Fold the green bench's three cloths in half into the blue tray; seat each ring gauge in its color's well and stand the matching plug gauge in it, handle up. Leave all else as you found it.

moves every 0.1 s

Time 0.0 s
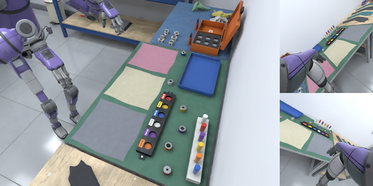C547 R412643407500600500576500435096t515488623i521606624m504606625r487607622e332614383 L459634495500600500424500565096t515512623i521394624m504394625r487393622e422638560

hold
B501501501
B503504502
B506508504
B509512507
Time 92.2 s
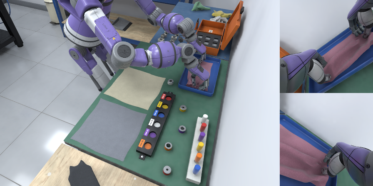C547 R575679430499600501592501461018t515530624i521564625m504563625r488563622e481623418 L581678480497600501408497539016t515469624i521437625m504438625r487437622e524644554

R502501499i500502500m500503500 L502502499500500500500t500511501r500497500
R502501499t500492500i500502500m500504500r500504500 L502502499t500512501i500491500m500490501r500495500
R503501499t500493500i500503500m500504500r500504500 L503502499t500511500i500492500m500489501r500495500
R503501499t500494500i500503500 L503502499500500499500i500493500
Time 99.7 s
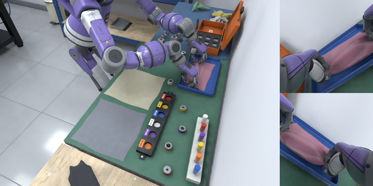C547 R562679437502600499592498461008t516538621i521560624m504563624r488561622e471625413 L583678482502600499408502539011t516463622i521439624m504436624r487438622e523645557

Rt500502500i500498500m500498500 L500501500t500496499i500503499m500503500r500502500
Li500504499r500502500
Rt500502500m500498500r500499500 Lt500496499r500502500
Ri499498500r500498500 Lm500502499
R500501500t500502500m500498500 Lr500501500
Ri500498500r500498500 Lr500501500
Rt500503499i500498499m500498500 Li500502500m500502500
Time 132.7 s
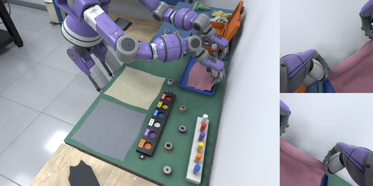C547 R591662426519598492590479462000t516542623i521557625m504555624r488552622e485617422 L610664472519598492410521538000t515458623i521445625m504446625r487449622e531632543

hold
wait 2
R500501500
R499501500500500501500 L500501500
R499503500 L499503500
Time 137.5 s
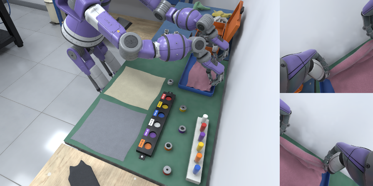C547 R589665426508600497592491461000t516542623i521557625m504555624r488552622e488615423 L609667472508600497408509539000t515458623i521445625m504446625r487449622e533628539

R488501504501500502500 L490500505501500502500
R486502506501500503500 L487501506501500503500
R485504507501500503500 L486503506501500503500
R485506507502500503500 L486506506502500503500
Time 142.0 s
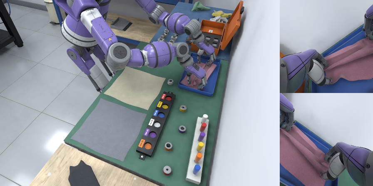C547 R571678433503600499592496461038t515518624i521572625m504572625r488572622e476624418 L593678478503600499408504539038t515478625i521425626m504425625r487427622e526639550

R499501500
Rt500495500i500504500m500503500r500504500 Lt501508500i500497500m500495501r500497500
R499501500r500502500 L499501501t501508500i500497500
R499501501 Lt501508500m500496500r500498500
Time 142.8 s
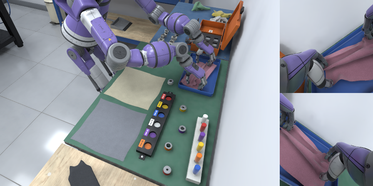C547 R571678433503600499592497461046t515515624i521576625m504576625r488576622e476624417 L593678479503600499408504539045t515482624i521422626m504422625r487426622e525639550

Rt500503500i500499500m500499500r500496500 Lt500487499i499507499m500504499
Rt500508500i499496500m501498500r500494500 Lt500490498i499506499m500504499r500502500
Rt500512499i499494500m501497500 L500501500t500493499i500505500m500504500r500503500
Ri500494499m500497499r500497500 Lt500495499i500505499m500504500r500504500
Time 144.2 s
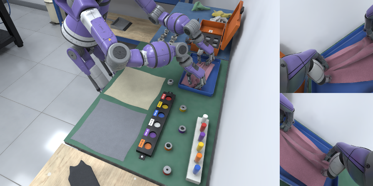C547 R571678433503600499592496461025t515527624i521568625m504568625r488563622e476624417 L593678479503600499408504539024t515471624i521433625m504432625r487437622e525639550

R501501499r500499500 L497501501i500501500r500502500
R502501499t500498500 L496502502
R502501499 L495502502i500501500
R502501499 L496501502
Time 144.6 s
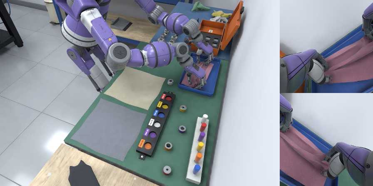C547 R571678433503600499592497461027t515526624i521568625m504567625r488562622e476624418 L592678479504600499408504539024t515472624i521433625m504433625r487438622e525640551

L496501502
R502501499 L496501502
L496501501
R502501499 L496502501
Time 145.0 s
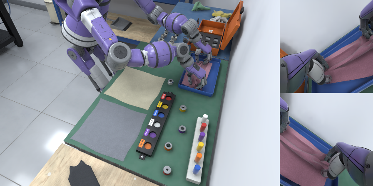C547 R572678433503600499592497461027t515525624i521568625m504567625r488562622e477624418 L590678480504600499408504539024t515472624i521433625m504433625r487439622e524641552

L496502501
R502501499 L495501502
R502500499 L496501502
R501499499 L498500501
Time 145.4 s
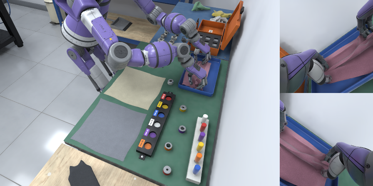C547 R572678433503600499592497461027t515525624i521568625m504567625r488562622e477623418 L588678481503600498408504539024t515472624i521433625m504433625r487439622e523642554

R501497500 L499498501
R500495500 L500496500
R500495500 L500495500
R500495500t500497500i500504500m500504500r500507500 L500494500
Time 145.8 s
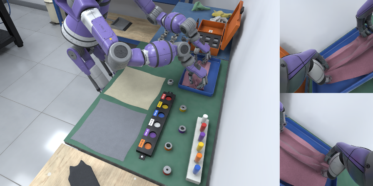C547 R573677433503600499592496461027t515525624i521568625m504567625r488562622e477623418 L588677481503600499408504539023t515472624i521433625m504433625r487439622e523642554

R500495500m500505500r500510500 L501495500t500504500i500498500m500498500r500492500
R501494500t500492500i500509500m500509500r500513500 L503494498t500509500i500492500m500492500r500490500
R502493501t500497500i500503500m500503500r500506500 L504492495t500503500i500498500m500498500r500493500
R503491502t500493500i500506500m500506500r500508500 L505491494t500506500i500495500m500495500r500492500
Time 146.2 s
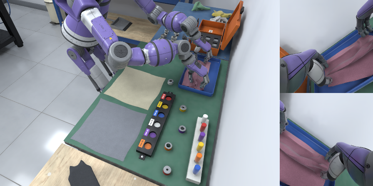C547 R573674433503600499592496461041t515519624i521575625m504575625r488575622e477622418 L589674480503600499408503539035t515478624i521428625m504428625r487430622e524641553

R503491502t500497500i500502500m500502500r500503500 L506491494t500502500i500498500m500498500r500496500
R503491502t500493500i500507500m500507500r500507500 L506491495t500508500i500492500m500492500r500492500
R502491502t500498500i500502500m500502500r500502500 L505491495t500502500i500498500m500498500r500499500
R502491501t500494500i500506500m500506500r500506500 L505491495t500506500i500494500m500495500r500494500
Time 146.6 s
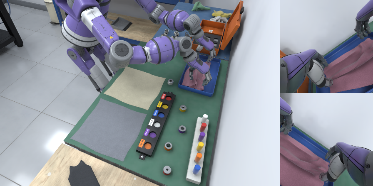C547 R574670434503600499592496461051t515514624i521580625m504580625r488581622e479621418 L591670478503600499408503539045t515483624i521423625m504423625r487423622e526638550

R502492501 L505492495t500508500i500492500m500492500r500492500
R502495501 L504494497
Li500496500
Lm500499500
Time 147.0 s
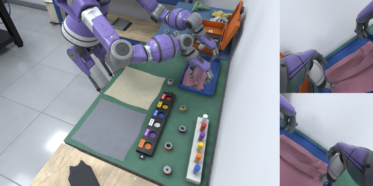C547 R575668434503600499592497461059t515510624i521584625m504584625r488585622e479620418 L593668476503600499408503539060t515491624i521416626m504415625r487415622e528637548

hold
R501500500t500503500i500497500m500497500r500497500 L500501499t500498500i500502500m500503500r500502500
R504502499t501505500i500498500m500499500 L503503499t500495500m500501500
R508505498t501510500i500495500m500498500r500494500 L506506498t500498500m500502500
R510507497500500501500t500504500i500496500m500496500r500496500 L508507498t500499500r500504500
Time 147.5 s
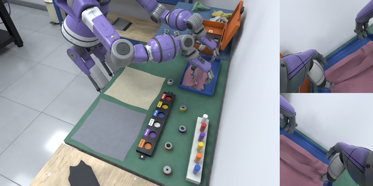C547 R576669433503600499592497461052t515515624i521581625m504582625r488581622e481620419 L594669476503600499408503539055t515488624i521417626m504417625r487417622e528636547

R510507497t500502500i500498500m500498500r500495500 L509507498500500501500t500495500i500503500m500502500r500506500
R509507497t500506500i500496500m500497500r500496500 L509506498t500498500i500502500m500502500r500502500
R509507497t500503500i500495500m500496500r500495500 L509506497t500496500i500505500m500505500r500505500
R510507497501500501500t500503500m500495500r500495500 L508507497t500496500i500505500m500505500
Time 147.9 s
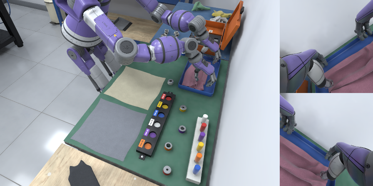C547 R580672432502600499592498461042t515520624i521576625m504578625r488575622e484620422 L598672475502600499408502539050t515485624i521420626m504420625r487422622e529635545

R509507497t500502500i500495500m500495500 L507507498501500500500i500505500m500505500
R506506498m500495500 L505506499t500499500i500501500m500501500
R502505500t500501500i500499500m500499500 L502505499500500500500t500494499i500504499m500502500
R500505500t500505500i500497500m500499500 L500505500t500499500i500501500m499500500
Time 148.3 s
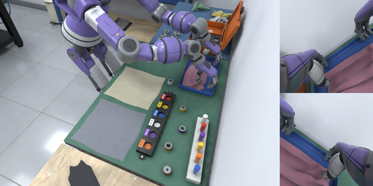C547 R583675431501600500592499461035t515522624i521572625m504573625r488572622e486620425 L600675474502600500408502539041t515481624i521425625m504424625r487425622e529634543

R500505500t500499500i501500500 L500505500t500496500i500504500m500502500
R500505500t500503500i500497500m500498500 L501505500t500502500i500500501
R500505500t500499500i500501500 L500506500500500501500
R500505500 L500506500i500499500
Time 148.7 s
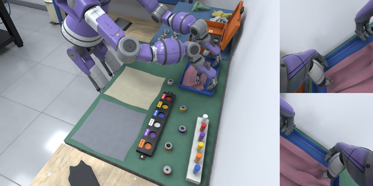C547 R583677431501600500592499461032t515524624i521570625m504571625r488572622e486621425 L600677474501600500408501539039t515480624i521426626m504426625r487425622e529634542

R500505500i500501500 L500505500
R500505500 L500505500
R500505500500500501500 L500505500
hold
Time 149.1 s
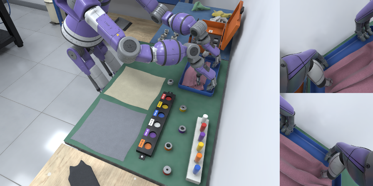C547 R583679431501600500592499461033t515523624i521571625m504571625r488572622e486621426 L600678474501600499408501539040t515481624i521426626m504426625r487425622e529634542

hold
Rt500499501
Lt500499501
Rt500500501i500499500m500498500r500498500 Lt500498501i500501500m500501500r500502500
R500502500t500504500i500497500r500494500 Lt501497500i500503499r500507500
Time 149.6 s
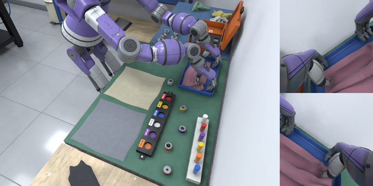C547 R583679431500600500592500461031t515524625i521570625m504570625r488571622e487621426 L600678474501600499408501539039t515480625i521427626m504427625r487426622e529634542

R499502500t500502500i500498500r500497500 L499504501t500498500i500503500m500502500r500502500
Rt500504499r500495500 Lt501496500i500502500m500501500r500505500
R499502500t501508498i500497499m500498499 L499504501t501492499i500503500m500501500
R499502500t500501500i500499500m499500500r500499500 L498504502t501496500i500502500m500503500r500501500
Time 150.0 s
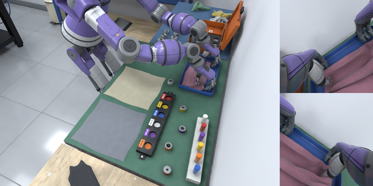C547 R582679432500600500592500461023t515529623i521567625m504568625r488565622e486621426 L599678474501600499408501539032t515476624i521431625m504428625r487432622e529634542

R499501500t500503500i500498500m500499500r500499500 Lt501496500i500502500m500501500r500503500
R499501500t500506499i500497500m500498500r500499500 L499504502t500500501m500501500r500501500
R498501500t501509498i500494499m500497499r500498500 L499504501m500502500r500502500
Rm500497499r500498500e499498497 L498504501t500497500i500503500m500502500r500503500
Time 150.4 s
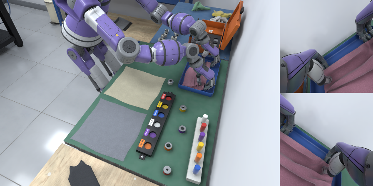C547 R581679432500600500592500461013t516536622i521563624m504566624r488564622e486622425 L599678475501600499408501539028t515474624i521432625m504431625r487433622e528635543

R499501501t500505499i500496499m500497500r500497500 L498504502t501492498i500506499m500503500r500504500
Rt500503499 L498504502t501489497i500507498m500504499
R499501501i500498500m500498500r500498500 Li500506498r500503500
R499500500t500502500i500498500m500498500r500498500 L499503501t501494499
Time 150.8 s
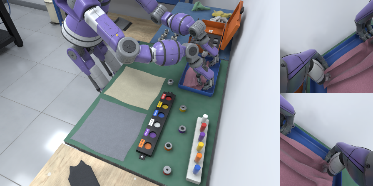C547 R581679432500600500592500461007t516540621i521560624m504563624r488561622e485621425 L598679475501600499408501539012t515464622i521439623m504434624r487438622e528635543

R499500500 L498502501501500500500i500502500m500502500
R499500501t500502500i500498500m500498500r500498500 L498502502r500501500
R498500501t500502500i500498500m500498500r500498500 L498502501t500498500i500502500m500502500r500501500
Rt500502500i500498500m500498500 Lt500498500i500503500m500502500r500502500
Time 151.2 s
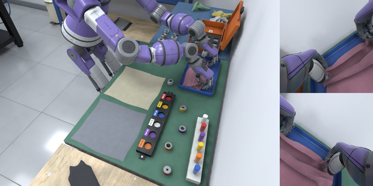C547 R580679433500600500592499461003t516542622i521558624m504561624r488559622e485622424 L597679475501600500408501539008t516461622i521440624m504436624r487439622e528636544

R499500500t500503499i500498499m500498499r500498500 L498502502m500502500
R499500501i500497499m500498499r500498500 Lt500498500i500503500m500502500r500502500
R498501501 L498502502500500501500t500497499i500504499m500502499r500502500
Lr500502500
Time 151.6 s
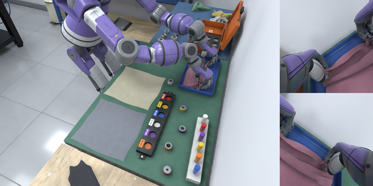C547 R580679433500600500592499461001t516542621i521557624m504560624r488557622e484622424 L597679475500600500408500539006t515460622i521442624m504438624r487442622e527636544

R499500500m500499500 L498502502m500502500
R499500501 Lr500501500
R499500501 L498502502
hold
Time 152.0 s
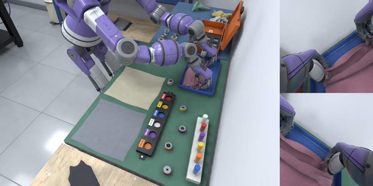C547 R579679433500600500592500461001t516542621i521557624m504559624r488556622e484622424 L596679476500600500408500539005t515460622i521442624m504439624r487443622e527637545

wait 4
R499500500 L500501501
R499499500 L500500501
R499497500 L500498501t501497499
R499494500 L499496501
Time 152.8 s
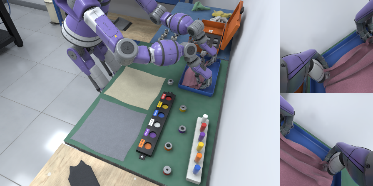C547 R579678433500600500592500461001t516542621i521557624m504559624r488556622e484622423 L596678476500600500408500539004t515460622i521443624m504439624r487443622e527637545

R499493500 L499494501500500499500m500501500
R499493500 L499493501i500502500r500501500
R499493501 L499492500e503498504
R498492501500500499500 L499492500t500497500i500503500
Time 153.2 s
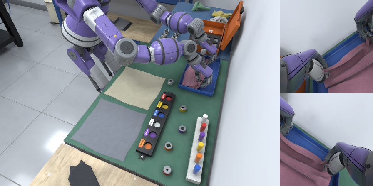C547 R579675433500600500592499461001t516542621i521557624m504559624r488556622e483621422 L595675476501600500408501539003t516459621i521443624m504440624r487444622e528636546

R498492501 L499491501499500499500m500501500
R498491501500500499500 L498491501r500501500
R497489501 L498490501500500499500t500496499i500504499m500502500r500502500
R497488501499500499500 L498488501500500499500t500495499
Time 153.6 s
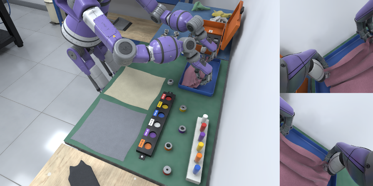C547 R578671434502600500592498461001t516542621i521557624m504559624r488556622e482620420 L595672477502600499408502539002t516459622i521444625m504441625r487445622e528636547

R496487501499500499500 L497486501499500498500m500502500
R496486502499500498500 L497486502i499504498m500502499r500501500
R496486502e496494493 L497486502499500499500t500494498i499505498m500502499r500501500
R496486502500500498500 L497486502499500498500m500502499
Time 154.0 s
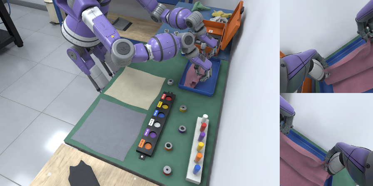C547 R576666434504600498592495461001t516542621i521557624m504559624r488556622e480619418 L594666477504600498408505539000t515459623i521444624m504443624r487446622e528636549

R496486502499500498500 L497487502i500505499r500501500
R496486502 L497487502500500499500
R496486501499500499500 L498486501500500498500
R496486501500500498500 L498486501499500498500
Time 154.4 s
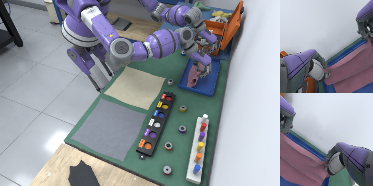C547 R575660435507600497592493461001t516542621i521557624m504559624r488556622e479617416 L593660478507600497408508539000t515459623i521445625m504443624r487447622e529636550

R497486501500500498500 L498486501r500501500
R499487501499500499500 L499486501499500499500
R500487500499500499500 L500486501500500498500
R500487500499500498500 L500487501500500498500
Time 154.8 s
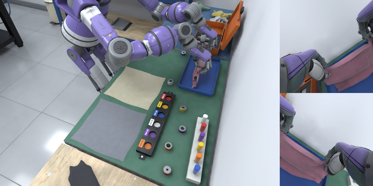C547 R574654435509599496592490461001t516542621i521557624m504559624r488556622e479616414 L592654478510599496408510539000t515459623i521445625m504443624r487448622e530635551

R499487500 L500487501499500498500
R499487500499500499500 L500487501
R500488500 L500488501499500499500
R500490500500500499500 L500490500
